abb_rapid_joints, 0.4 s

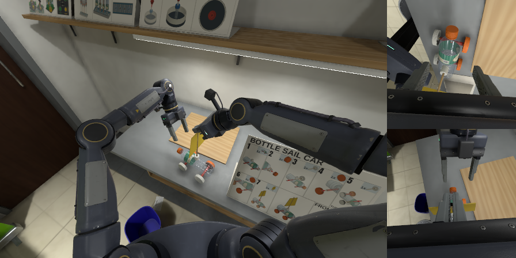R joints -19 -2 2 115 3 34 -32, 428 -70 288, 49 50 -72, 71 -70 0, 4. L joints -2 65 49 49 148 -103 93, 519 -8 168, -43 -26 -87, 74 -65 -17, 76. Torso joints 513. Base. Camera 53 -11 679, 69 -9 -72, -12 -99 0
T_ROB_R: MoveAbsJ [-18.9,-1.8,2.4,115.4,3.0,34.0,-31.6], vmax, fine, tool0;
T_ROB_R: g_MoveTo 4.3;
T_ROB_L: MoveAbsJ [-1.7,65.4,49.3,48.7,148.2,-102.5,92.8], vmax, fine, tool0;
T_ROB_L: g_MoveTo 76.1;
Set_torso [513.4];
Set_base [0.0,0.0,0.0];

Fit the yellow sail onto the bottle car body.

T_ROB_R: MoveAbsJ [-18.6,-1.3,2.1,116.8,3.7,32.1,-32.8], vmax, fine, tool0;
T_ROB_R: g_MoveTo 0.0;
Set_base [0.1,0.0,0.0];
